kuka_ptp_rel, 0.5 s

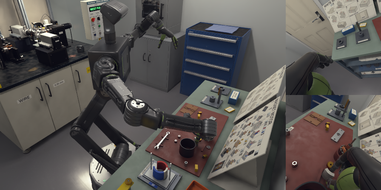R joints 76 52 -87 58 127 -71 -60, 530 -324 49, -23 12 -97, 49 87 0, 6, tips 15 31 125, 16 62 126, 7 43 74, -10 40 66, -21 39 60. L joints 83 83 -40 136 91 -98 52, 333 302 306, 0 0 -100, -100 0 0, 96, tips 15 12 123, 21 -106 124, 4 -106 125, -13 -107 122, -28 -104 102. Torso joints 435. Base. Camera 376 -1083 775, -13 84 -53, 99 15 -1

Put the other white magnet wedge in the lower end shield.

R: PTP_REL {A1 -0.06, A2 -0.08, A3 0.02, A4 -0.22, A5 0.04, A6 -0.04, A7 -0.14}
R: GRIP(0.0)
R: SET_thumb({thumb_x -0.1, thumb_y 9.0, thumb_z 0.1})
R: SET_index({index_x 1.1, index_y -9.8, index_z 0.2})
